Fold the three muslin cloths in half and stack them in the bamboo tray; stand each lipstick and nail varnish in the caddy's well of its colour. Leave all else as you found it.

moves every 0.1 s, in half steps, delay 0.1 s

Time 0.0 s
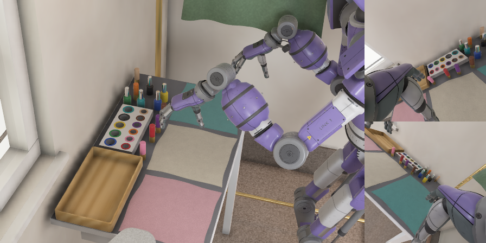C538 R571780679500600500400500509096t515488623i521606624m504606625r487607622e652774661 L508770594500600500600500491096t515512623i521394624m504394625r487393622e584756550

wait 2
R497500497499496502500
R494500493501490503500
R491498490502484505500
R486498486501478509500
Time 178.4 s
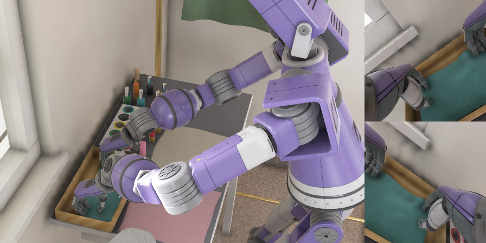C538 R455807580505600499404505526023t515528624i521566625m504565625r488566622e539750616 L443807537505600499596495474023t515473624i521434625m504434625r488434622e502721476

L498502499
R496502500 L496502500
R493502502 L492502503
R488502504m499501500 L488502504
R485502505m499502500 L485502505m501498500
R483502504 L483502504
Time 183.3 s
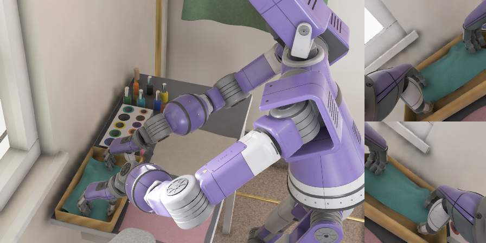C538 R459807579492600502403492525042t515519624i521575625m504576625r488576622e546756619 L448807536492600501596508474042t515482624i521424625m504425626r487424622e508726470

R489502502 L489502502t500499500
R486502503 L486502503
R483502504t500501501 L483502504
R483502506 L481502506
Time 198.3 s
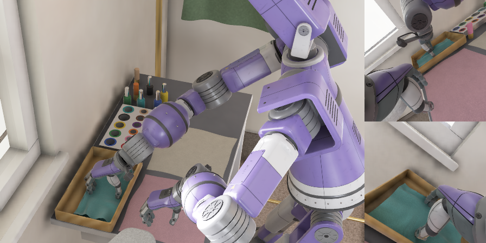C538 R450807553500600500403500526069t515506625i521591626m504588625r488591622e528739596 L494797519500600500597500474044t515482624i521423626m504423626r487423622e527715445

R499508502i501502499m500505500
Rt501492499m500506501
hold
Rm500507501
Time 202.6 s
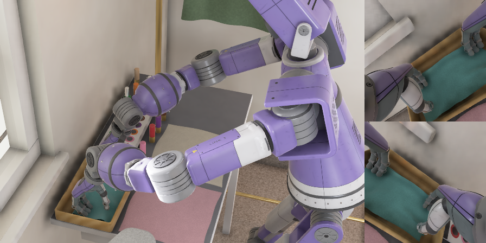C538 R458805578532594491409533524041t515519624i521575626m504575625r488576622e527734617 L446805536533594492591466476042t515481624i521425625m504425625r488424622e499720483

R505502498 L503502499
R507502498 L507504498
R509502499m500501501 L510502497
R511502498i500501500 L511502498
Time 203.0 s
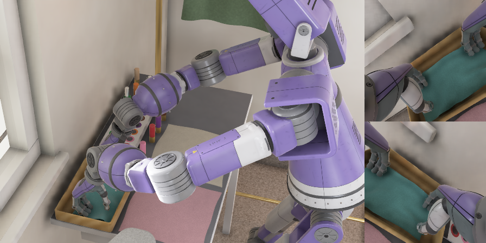C538 R458805578533594491409534524041t515519624i522575625m504575625r488576622e527734617 L447805536532594492591466476041t515481624i521425625m504425625r488424622e499720483

R511502498 L510502495
R511502498 L510502495
Ri499500500
R504502500 L504502500
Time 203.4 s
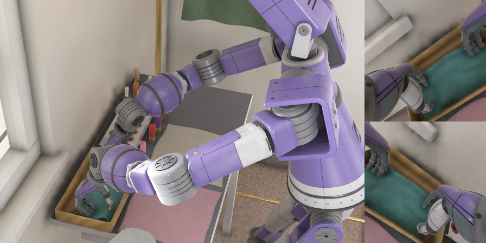C538 R460805578533594491409534524042t515519624i521575625m504575626r488576622e528734618 L449805536532594492591467476041t515481624i521425625m504425625r488424622e499720481

Li501500500
hold
Rm500501500
hold
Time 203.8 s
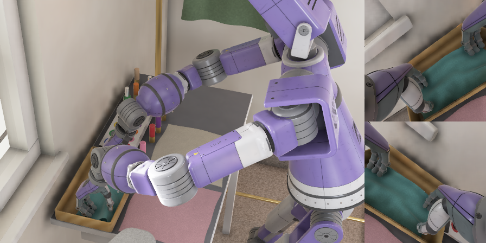C538 R461805577533594491409534524042t515519624i521575625m504575625r488576622e528735619 L449805536532594492591466476041t515481624i521425625m504425625r488424622e500720481

R500504500500500500500
R500504500500500504500 L502506501501500503500
R502506501502500507500 L503506499502500507500i500499500
R503506499504500512500i501501501m500501500 L504506500502500511500
R503508499505500515500 L504508500505500515500
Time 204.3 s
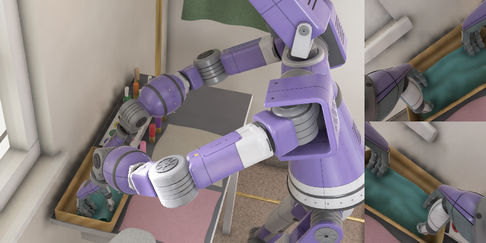C538 R461805577530595492408531524041t515519624i520575625m504575625r488576622e529735620 L449805536530595492592469475041t515481624i521426625m504425625r488424622e500720480

R503508499506500519500 L504508500506502519500
R503510499506500519500 L504508500505500521500i500498501m500499500
R502510501505500521500i500503500 L503508499505500521500
R502508501505500521500i500504500m500502501 L501508498506500519500
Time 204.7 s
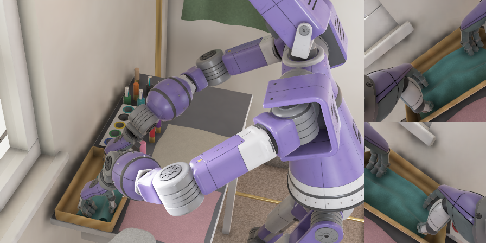C538 R461806577515599496405516526040t515519624i521573626m504574625r488576622e531738623 L450806536515599496595484475040t515481624i521426625m504426625r488424622e503721475

R500508500506500519500 L500508500506500517500i500496500
R497508501505500515500i500504500 L498508499505500515500
R497508501503500510500 L498508499502500511500m500498500
R499506502502500507500 L498506499502500507500i500496501m500498501
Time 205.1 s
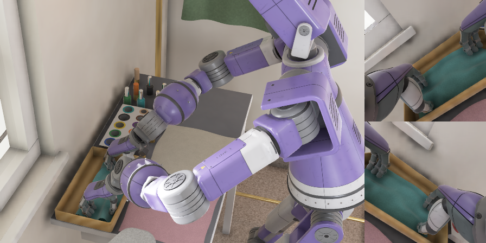C538 R460807577502600499403502526041t515519624i521575625m504574625r488576622e534740625 L450807536503600499596497474041t515481624i521425625m504426625r488424622e506724472

R499506502m500503501 L497506501
R499506502
Ri500499500 L497508501500500500500
R499508502i500498500
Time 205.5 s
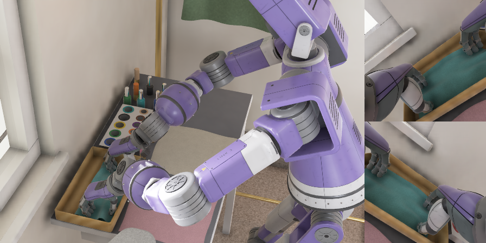C538 R460807577500600500403500526042t515518624i521577625m504575625r488576622e534741626 L449807536501600500597499474042t515481624i521424626m504425625r488424622e506725471

Lm500498501
Rm500503501 Li500498500
Lt501500500
Rt500500501
Ri500499500
L500506500
R499506502m500503501 L500506500500500500500
hold
Rt500499500 Lt501500501
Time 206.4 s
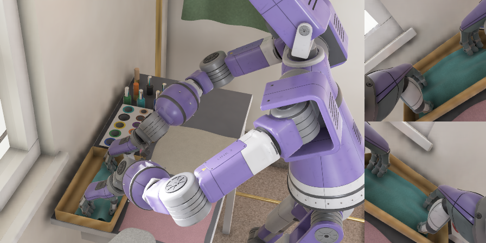C538 R460807577500600500403500526041t515519625i521575625m504575625r488576622e534741626 L449807536500600500597500474042t515481624i521424626m504425625r488424622e507725471

Li500499500
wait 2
Rt500496499i500503500m500506501r500503500 L498508499t501504500i501497500m500495501r500497500
R497508503t500489499i500509500m500513501r500508500 L496508500t501511500i501491500m500489501r500492500
R492508503t500488500m500514501 L493506502t501512499i500490499m500487500
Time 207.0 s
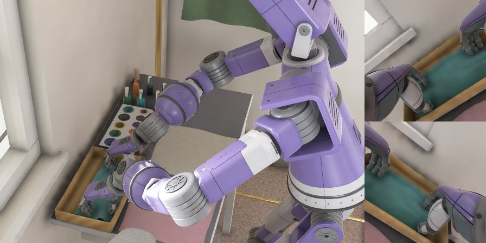C538 R460807577500600500403500526043t515518624i521576625m504576625r488577622e534741626 L449807536500600500597500474044t515482625i521422626m504424625r487423622e507725471

R492506503t500489500m500514501 L493506502t501512499i500492499m500488500
R493506502t500492500m500511501 L491506501t501509499i500498499m500490500
R493506502 L493506502t500508500i500502501m500491501
R493506502 L493506502
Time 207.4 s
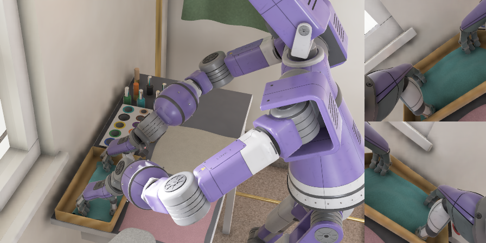C538 R459807578500600500403500526063t515507624i521584625m504586625r488583622e534741625 L448808536500600500597500474060t516490624i521414625m504417624r487416622e506725472

Rt500501500i500499500m500503501r500498500
Rt501509500i500496500m500498500r500496500 Lt500500501m500497501r500502500
Rt501516500i500493500m500496500 Lt500491500i500503500m500502500r500504500
Rt500502500i500501500m500498500r500502500 Lt500483499i500507499m500505500
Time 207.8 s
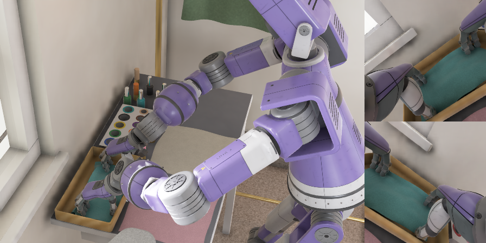C538 R458807578499600500403499526059t515510624i521581625m504587625r488581622e534741625 L447807536499600500597501474064t515494625i521416626m504414625r487417622e506725472

R499506502t500498500i500501500m500500501 Lt501481498i500508499m500505500
R499506504t499493500i500504500m500502500r500505500 L496508500t501492499i500503500m500501500r500498500
R497506503t500492500i500507500m500504500r500507500 L496506500t500509501i500493501m500495501r500492500
R494506504t500491500i500510500m500506501r500508500 L494506500t499520501i500487500m500490501r500488500
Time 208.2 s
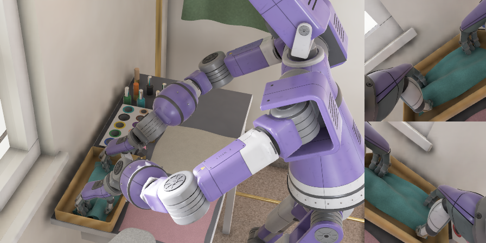C538 R458807578499600500403499526057t515511624i521581625m504586625r488584622e534741624 L447808536500600500597501474042t516478623i521422625m504418624r487420622e506725472

R492506503500500500500t500492500i500509500m500506501r500507500 L491506501500500500500t499519501i500486500m500490501
R490506503i500507500m500506501 L491508501t500516499i500489499m500491500
R492506503t500498500 L493508502t500511499i500496500m500493500
Ri500501500m500506501 Lt501509499i499500500m499492500
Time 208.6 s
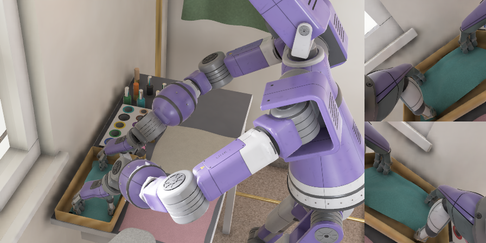C538 R457808578499600500403499526074t515502624i521593626m504589625r487592622e533740624 L446808537499600500597501474073t515498624i521407625m504412625r487408622e505725473

Ri500499500 Li500502500m499492501
Rm500505501 Lt500501500
Lt500494501i500502500m500501501r500504500
Lt500488502i500504501m500505501r500506500
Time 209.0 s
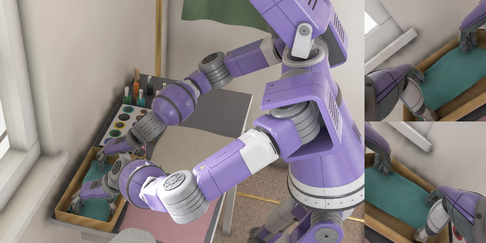C538 R456807578499600500403499525076t515501624i521592626m504592625r487592622e533740624 L445808537499600500597501474082t515504624i521408625m504407625r487408622e505725473

Rt500501500m500502501 Lt500494500i500501500m500502500r500500499
R499502504t500507500i500494500m500494500r500495499 L500500500t500493499i500506500m500507500r500503500
R499494502t500512500i500489500m500488500r500489499 L501494498t500491500i500511500m500512501r500505500
R499484502t500512500i500489500m500488500r500489500 L500482500499500497500t500489500i500512500m500512501r500510500
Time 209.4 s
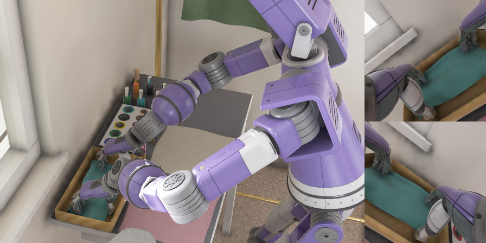C538 R456807578499600500403499526069t515505624i521589626m504590625r488589622e533740624 L445807537499600500596501474067t515494624i521413625m504411625r487412622e505725473

R499472502t500501500i500500499m500499500r500495500 L498472499i500504500m500501500r500505500
R499466502499502497500t500510500i500495500m500499500r500495500 L500464500t501480497i500509499m500503499r500505500
R500464500t500501500i500496500m500496500r500497500 L503462499t502470493i500516497m500508498r500505500
R505462498501500498500t500503500m500495500 L505462498499498497500t499502500i500501500m500504500r500502500
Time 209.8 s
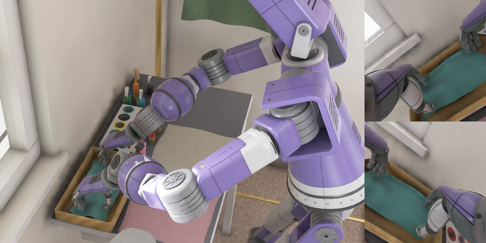C538 R456802579500600500404500526052t515515625i521581625m504583625r488580621e533739626 L445801537500600500597500474039t516476623i521425625m504419625r488421622e505723472

R510462497t500502500m500499500 L508464495i500494501m500501501
R513468499t501513498i500494499m500498499 L513468494
R516472497t500499500i501500500m500499500 L515472493
R516480497t500496500i500501500e499490513 L513480494
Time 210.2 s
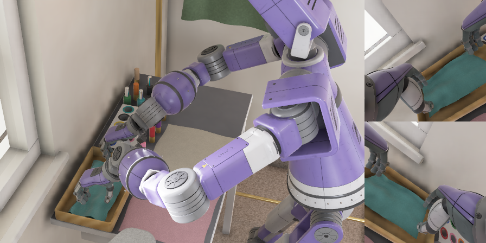C538 R458794578500600500403500526039t516523624i521575625m504579625r488579622e532736628 L447794536501600499597499475045t515482624i521423625m504422626r487422622e506719468

R511486498 L508486495
R506494500 L505492498
L503498499
hold
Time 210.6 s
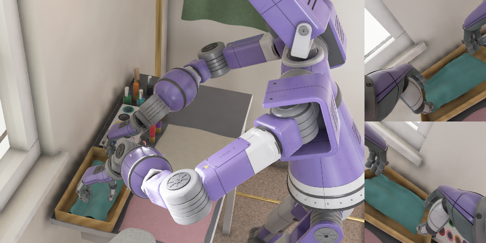C538 R460791578500600500403500526047t515516624i521577625m504578625r488579622e532735630 L449791535501600499597499475046t514483624i521423625m504422626r487422622e507717466

hold
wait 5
R510500497t500503500i500498500m500497500r500497500 L510500497t501499500m500501500r500502500
R522498493t500505500m500499500 L522500493t501494500i500503500m500502500e508494486
R537498488t500502500m500498500r500498500 L535498486t500498500i500502500m500502500r500502500e514492475
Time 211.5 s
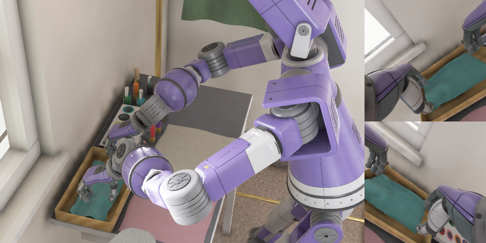C538 R462791578501600500403501526045t515517624i521577625m504577625r488577622e532735630 L450791535501600499597499475045t515483624i521423625m504423626r487423622e507717466

R546498485t500504500i500498500m500498500 L545498483502502501500t500496500i500502500e520494469
R554500482t500499500i500499500 L553500479t500502500e526496465
R556498481m500499500 L558500477e528496466
R559500480 L558500477500500500500e527496468
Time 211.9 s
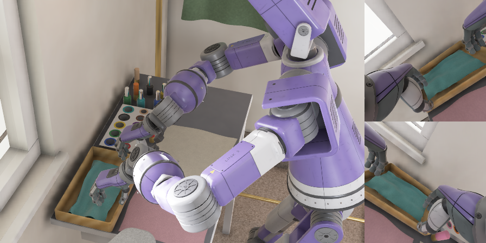C538 R470791575500600500403500526040t515520624i521575625m504575625r488576622e535737633 L458791532500600500596500474040t515479624i521425625m504424626r488424622e511716460

R562500478 L560500476e529496468
R562502478500500500500 L560502478e531496469
R562502478 L562504477e530496471
R564508477 L562508477e530496471
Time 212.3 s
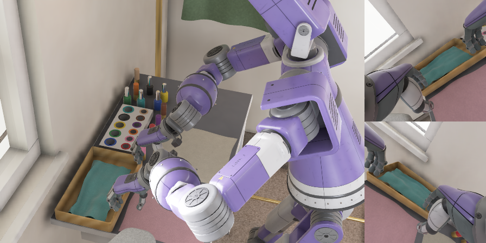C538 R484791570500600500403500526041t515518624i521575625m504575625r488576622e538740634 L472791526500600500596500474042t515482624i521425625m504424626r488424622e517715453

R567512476 L565512475e531498473
R564512477 L560512476e530498477
R562516478 L560518478
R556522481 L554522482
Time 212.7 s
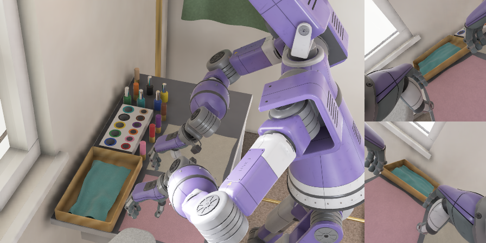C538 R498793566500600500403500526041t515518624i521575625m504575625r488576622e541744633 L485793521500600500597500474042t515482624i521425625m504424626r488424622e524714447

R547524484 L546524485
R534530489e511516493 L534530489
R524534492e510512495 L522534493
R515532495e510510497 L514530497
